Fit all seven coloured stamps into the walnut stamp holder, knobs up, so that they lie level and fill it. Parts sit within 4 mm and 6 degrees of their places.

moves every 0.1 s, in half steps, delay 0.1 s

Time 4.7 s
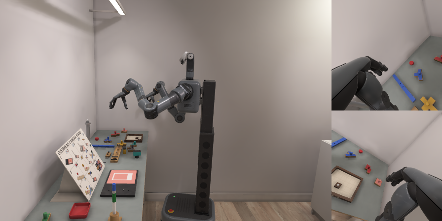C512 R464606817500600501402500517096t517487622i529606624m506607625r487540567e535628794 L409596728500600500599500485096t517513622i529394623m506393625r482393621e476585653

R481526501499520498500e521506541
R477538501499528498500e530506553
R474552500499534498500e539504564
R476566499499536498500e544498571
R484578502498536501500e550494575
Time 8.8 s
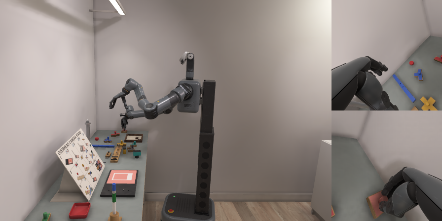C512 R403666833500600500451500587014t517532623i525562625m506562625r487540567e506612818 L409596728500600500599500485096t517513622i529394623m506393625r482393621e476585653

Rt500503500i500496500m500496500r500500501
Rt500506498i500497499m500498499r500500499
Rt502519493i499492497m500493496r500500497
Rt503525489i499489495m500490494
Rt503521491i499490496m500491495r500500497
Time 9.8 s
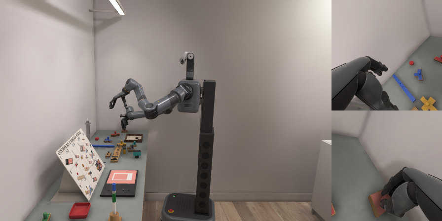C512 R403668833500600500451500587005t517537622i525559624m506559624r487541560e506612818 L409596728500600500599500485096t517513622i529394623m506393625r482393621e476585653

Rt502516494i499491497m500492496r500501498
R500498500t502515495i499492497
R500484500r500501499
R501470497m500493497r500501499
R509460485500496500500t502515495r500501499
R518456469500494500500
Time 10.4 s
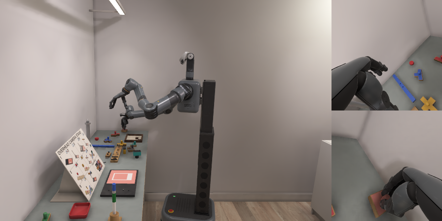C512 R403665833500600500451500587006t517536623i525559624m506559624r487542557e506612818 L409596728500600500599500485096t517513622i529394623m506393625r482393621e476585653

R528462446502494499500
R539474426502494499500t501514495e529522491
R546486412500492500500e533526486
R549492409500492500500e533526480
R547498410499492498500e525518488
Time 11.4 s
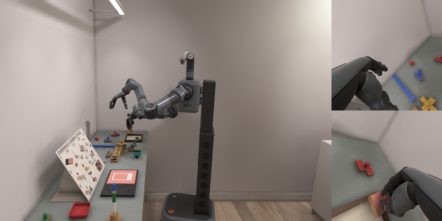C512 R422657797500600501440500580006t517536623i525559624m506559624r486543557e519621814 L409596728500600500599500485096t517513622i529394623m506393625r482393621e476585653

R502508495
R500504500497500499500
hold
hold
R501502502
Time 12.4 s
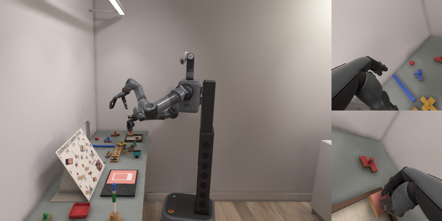C512 R423661796501600500440500580006t517536623i525559624m506559624r486543557e520622813 L409596728500600500599500485096t517513622i529394623m506393625r482393621e476585653

R500516500e500498506
R500516500e498496512
R501514502e499498509
R500512500
hold
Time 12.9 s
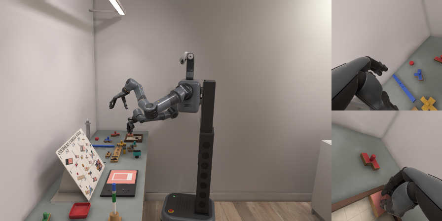C512 R423666796500600501440500580006t517536623i525559624m506559624r486543557e519622814 L409596728500600500599500485096t517513622i529394623m506393625r482393621e476585653

hold
R500504500498500501500t502515495m500492497
hold
R500504500500500500500
Rt502512496i500494498m500494497
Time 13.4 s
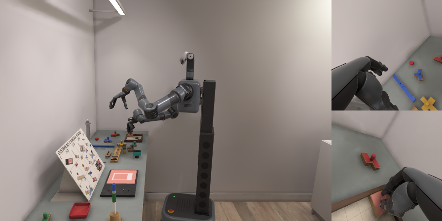C512 R423666796500600500440500580006t517536623i525559624m506559624r486543557e520622814 L409596728500600500599500485096t517513622i529394623m506393625r482393621e476585653

Rt500504499i500498499m500498499
Rt500499500i500501500m500501500
Rt500499500i500501500m500501500
R499502498t500498500i500502500m500502500
Rt500498500i500502500m500502500
R500498500t500494500i501506500m500506500r500499502
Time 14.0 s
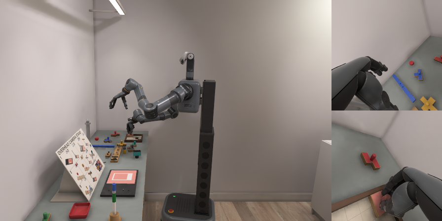C512 R423667796500600500440500580010t517533623i525561624m506561624r486543557e520622814 L409596728500600500599500485096t517513622i529394623m506393625r482393621e476585653

R500490500t500489500i501511500m500512500r500499505
R502482499t500490500r500499505
R500468500t500493500r500499506
R501454502r500499505
R500440500500502500500
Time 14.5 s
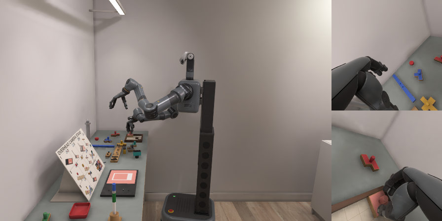C512 R423663796500600500440500580033t517522623i526572624m506573624r487541563e519622814 L409596728500600500599500485096t517513622i529394623m506393625r482393621e476585653

R501434502r500500502
R501440502
R503454501500502500500e487492505
R501468502
R500480500
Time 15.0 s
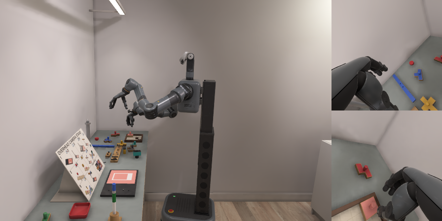C512 R423647796500600500441500581035t517521623i526572624m506573624r487541566e517620815 L409596728500600500599500485096t517513622i529394623m506393625r482393621e476585653

R500492500
Ri500501501
hold
hold
B500500502
B499500507
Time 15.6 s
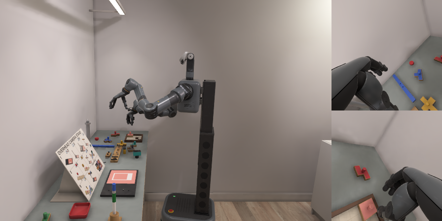C512 R423645796500600500442500581036t517521623i526573625m506573624r487541566e516620815 L409596728500600500599500485096t517513622i529394623m506393625r482393621e476585653

B498500515
B498500524
R501498497 B497500532
L500500496 B496500539
B495500545
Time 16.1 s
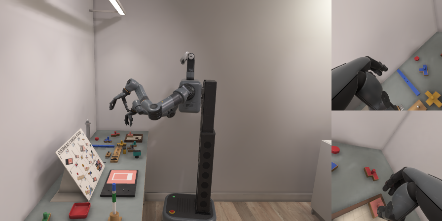C512 R420645785500600500435500576036t517521623i526573625m506573624r487541566e512620812 L411596716500600500600500492096t517513622i529394623m506393625r482393621e482585648

R501498497 B495500551
B494500556
L502500499 B494500563
R501500497 B493500568
L501498497 B493499572
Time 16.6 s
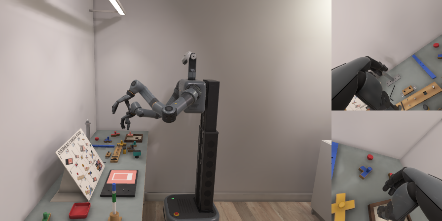C512 R418645754500600500421500561036t517521623i526573625m506573624r487541566e502620801 L423596685500600500599500513096t517513622i529394623m506393625r482393621e506585634

B492499576
B492499579
B491499581
B491499584
L503500501 B491499584
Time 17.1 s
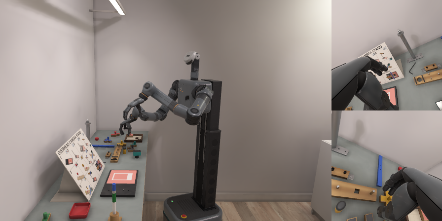C512 R425645712500600500407500536036t517521623i526573625m506573624r487541566e492620781 L450596647500600500591500542096t517513622i529394623m506393625r482393621e544585623

B492499584
B492499584
B492499582
B491499580
B492499577
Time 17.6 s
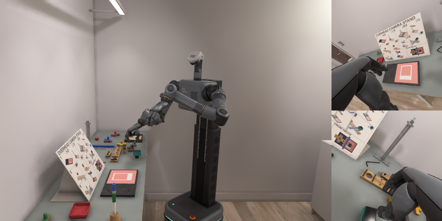C512 R445645671500600500400500505036t517521623i526573625m506573624r487541566e488620758 L490596618500600500574500568096t517513622i529394623m506393625r482393621e586585623

B492499574
B493499570
B494499564
B494499558
R498500501 B495499552
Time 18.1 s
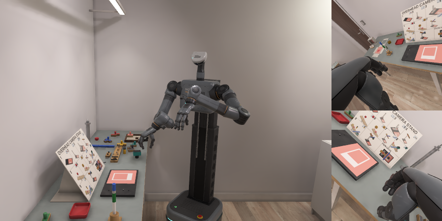C512 R472645643500600500402500478036t517521623i526573625m506573624r487541566e491620738 L529596604500600500553500585096t517513622i529394623m506393625r482393621e622585635

L496498502 B495499546
B496499539
R498500501 L498500501 B497499532
R496500502 B498499525
B498499519
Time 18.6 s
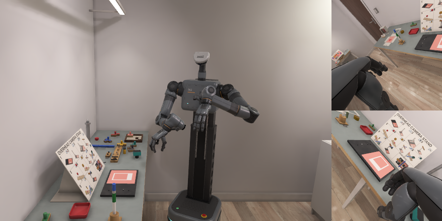C512 R491645631500600500407500464036t517521623i526573625m506573624r487541566e495620726 L553596601500600500540500592096t517513622i529394623m506393625r482393621e641585646

L498500501 B499499511
R499500503 L496500502 B501500504
B506500501
B513500503
R498502496502500499500 B521500506
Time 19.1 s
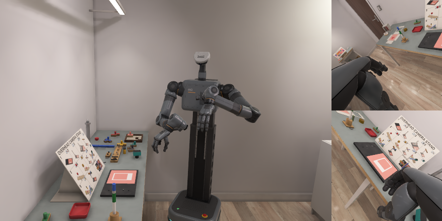C512 R493644628500600499408499461036t517521623i526573625m506573624r487541566e495620723 L556595600500600500537500593096t517513622i529394623m506393625r482393621e644585648

B528500511
B536500515
B543501517
B549501518
B554501518
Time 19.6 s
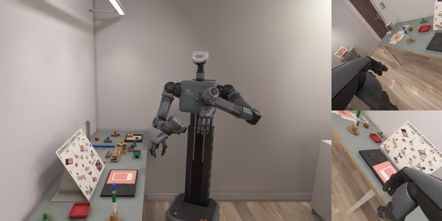C512 R490644608500600500409500458036t517521623i526573625m506573624r487541566e490620706 L554596582500600500534500594096t517513622i529394623m506393625r482393621e641585634

B558501518
B561502519
B566502520
L503500497 B567502519
L501500497 B569502518
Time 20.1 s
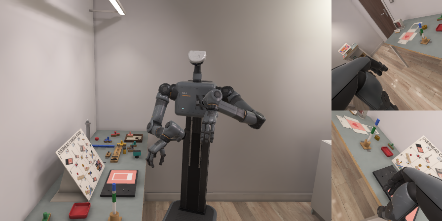C512 R488644572500600500412500453036t517521623i526573625m506573624r487541566e482620670 L553596549500600500528500596096t517513622i529394623m506393625r482393621e637585609

B569502518
B569502517
B568502517
B566502516
B564501515
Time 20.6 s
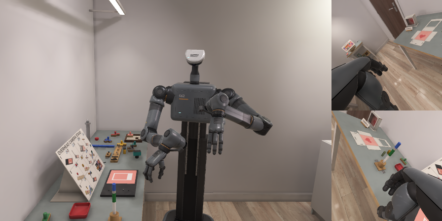C512 R488645531500600500416500446036t517521623i526573625m506573624r487541566e475620628 L555596513500600500521500598096t517513622i529394623m506393625r482393621e633585578

B559501513
B555501513
B548501513
B543501511
B536501509
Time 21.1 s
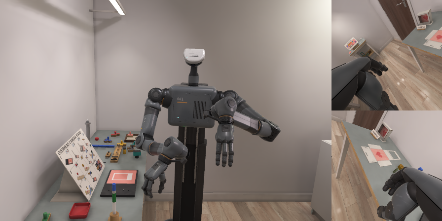C512 R489645498500600501419500442036t517521623i526573625m506573624r487541566e471620593 L557596483500600501516499599096t517513622i529394623m506393625r482393621e632585552

B530501506
R499498503 B523500504
B515500502
B507500502
hold
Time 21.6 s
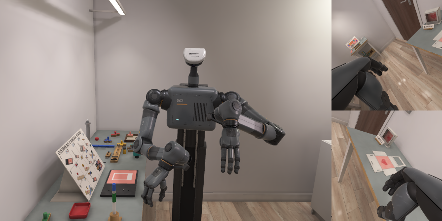C512 R490645484500600501420500440036t517521623i526573625m506573624r487541566e469620577 L558596471500600501514499599096t517513622i529394623m506393625r482393621e632585540

hold
hold
hold
hold
hold
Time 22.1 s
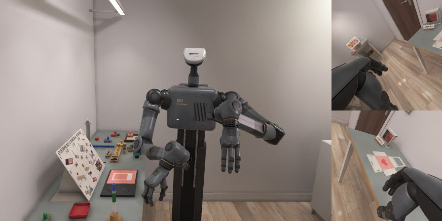C512 R490645484500600500420500440036t517521623i526573625m506573624r487541566e469620577 L558596471500600500514500599096t517513622i529394623m506393625r482393621e632585540

hold
R485494495500502500500
R469490487500504500500
R447488476500508500500
R428484467500512500500
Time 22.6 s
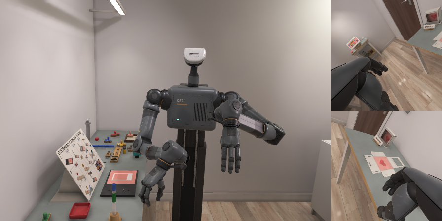C512 R486643482500600500419500442036t517521623i526573625m506573624r487541566e469619576 L558596472500600500513500599096t517513622i529394623m506393625r482393621e632585540

R413482460500514500500
R405484458500514500500
R400488461500516500500
R394494467500516500500e468474480
R391504482498516501500e462480492
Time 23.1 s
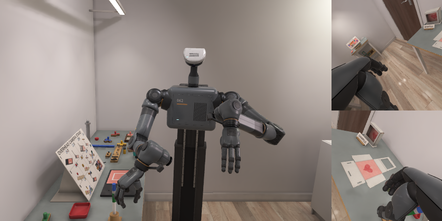C512 R461640472500600501411501454036t517521623i526573625m506573624r487541566e463613570 L558596471500600500513500599096t517513622i529394623m506393625r482393621e632585540

R392514494498516501500e465486504
R393520509498516501500
R395522519498514501500
R397526527500514500500
R395526529501512502500
